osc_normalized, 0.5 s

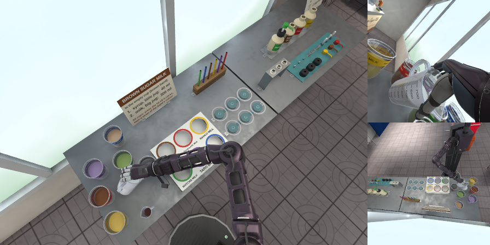R 554 -129 204, 36 33 -87, 61 62 49, 81, tips 5 -14 101, 20 86 105, 2 86 105, -15 84 102, -25 97 79. Base. Camera 308 -147 1186, 20 -32 -93, -82 -58 2

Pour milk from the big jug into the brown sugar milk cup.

[0.003, -0.058, 0.045, 0.279, -0.022, 0.016, -0.78, 0.000, 0.000, 0.000, 0.000, 0.000, 0.000, 0.000, 0.000, 0.000, 0.000, 0.000, 0.000, 0.000, 0.000, 0.000, 0.000, 0.000, 0.000]
